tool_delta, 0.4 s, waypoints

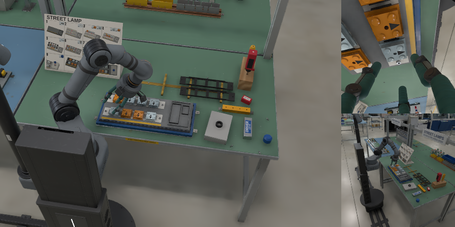R -231 1353 1208, -52 85 8, 30 26 -92, 64. Base. Camera 1453, 3 76 65, 100 -3 0

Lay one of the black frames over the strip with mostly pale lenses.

R490495481500500500500
